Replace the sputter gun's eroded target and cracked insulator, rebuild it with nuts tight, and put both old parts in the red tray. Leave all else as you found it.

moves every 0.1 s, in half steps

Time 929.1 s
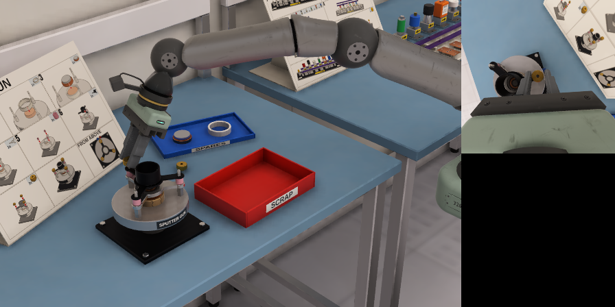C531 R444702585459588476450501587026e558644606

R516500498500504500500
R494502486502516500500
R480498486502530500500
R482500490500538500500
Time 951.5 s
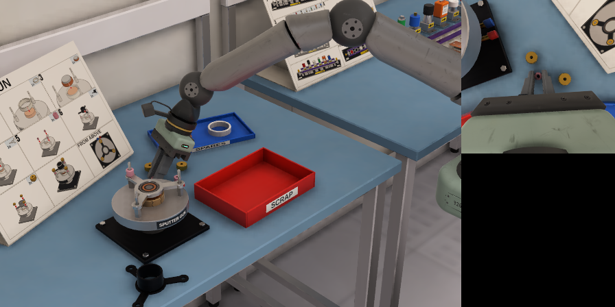C531 R451734616455586477454500589015e559645626

R500502500
hold
hold
R500502500500500500514
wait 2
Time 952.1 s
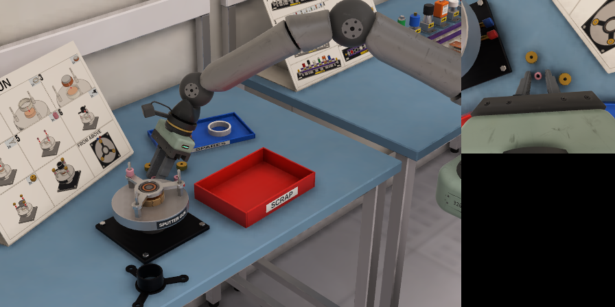C531 R451734616456586477454500589029e559645626

hold
R500492500
R500480500
R500458498
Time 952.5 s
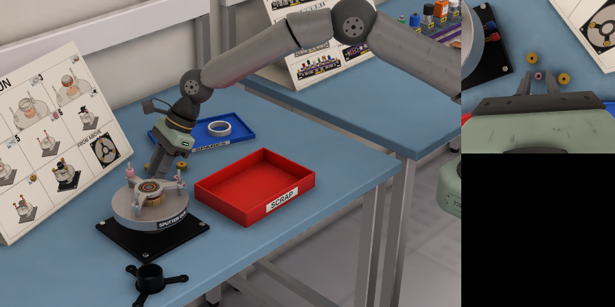C531 R451731616455586477454500589029e559644626

R498432494
R496416484502498498500
R493410470
R489414454500498498500
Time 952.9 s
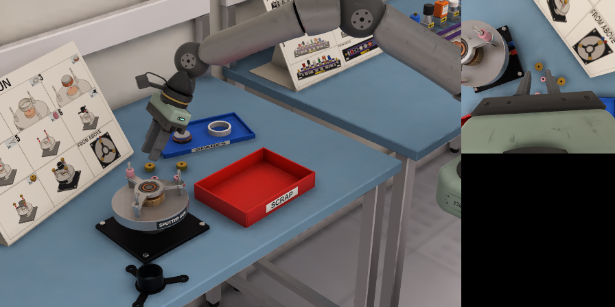C531 R449712611456587477453500588029e562638622

R487420444500498498500
R482430432502498498500
R480440424502498498500
R480456420500498498500
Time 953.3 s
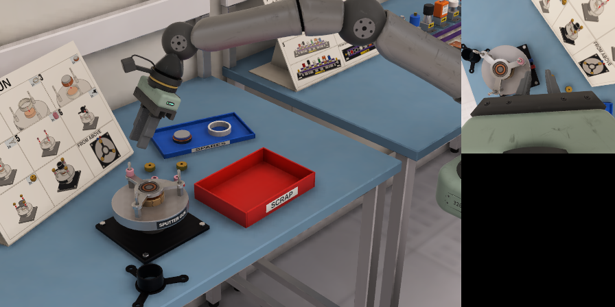C531 R446698596458588477452500587029e561639613

R480474420500498498500
R484500434
R489530460500498500500
R496546484
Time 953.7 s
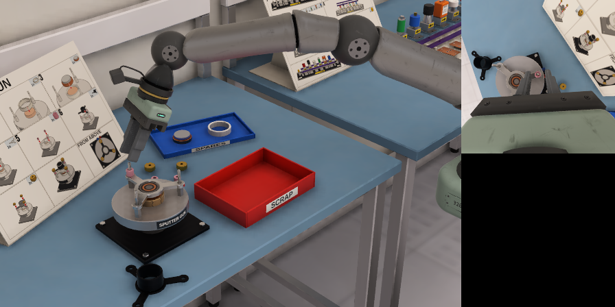C531 R443700584460588477450500587029e557646606

R498550494
R500540498
R500526500
R500512502
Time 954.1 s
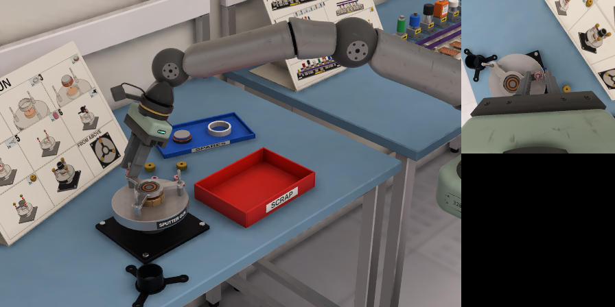C531 R443707584459588476450500587029e556647606

hold
hold
R500500500500500500471
hold
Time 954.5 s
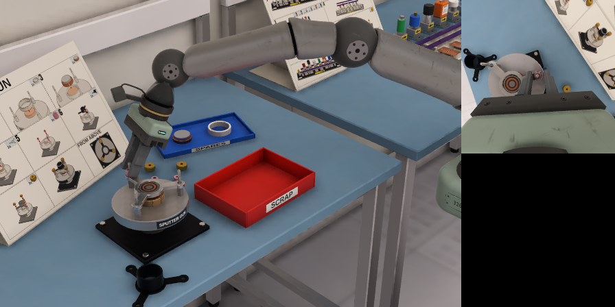C531 R443708584459588476450500587015e556647606

hold
hold
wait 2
R500486500
R500470500
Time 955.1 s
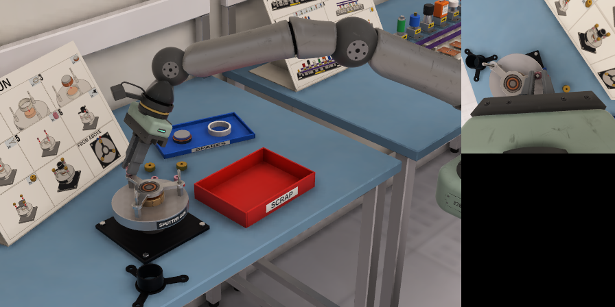C531 R443706584459588476450500587014e556647606

R500454500
R502448502
R514452520500496500500
R529462541500494500500
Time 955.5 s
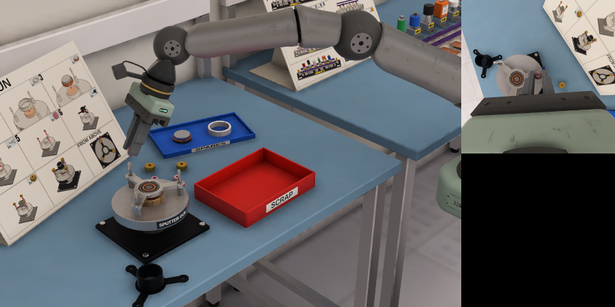C531 R445695587460588476449500586014e558643607

R541488563500490500500
R550520573500488500500
R548552567500486500500
R541572555500484500500
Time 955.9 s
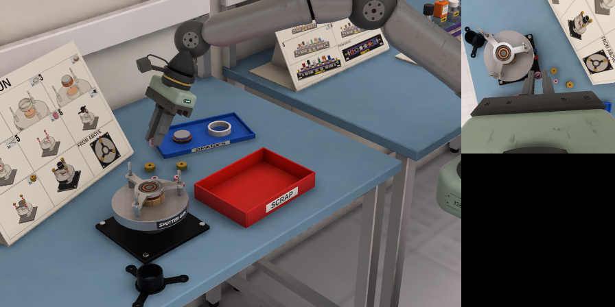C531 R455702602462588472441500581014e566632617

R529588539500484498500
R519596530500484498500
R512600518500486500500e480532520
R508594512500488500500e480534514
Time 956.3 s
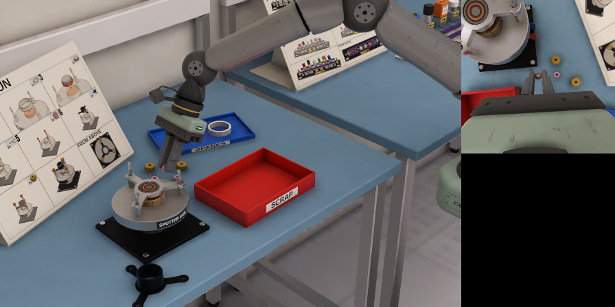C531 R459723607466588468432500573014e564636625

R504574504502492500500e482532514
R500554504e486526510
R502532500500498500500e492516504
R500516500
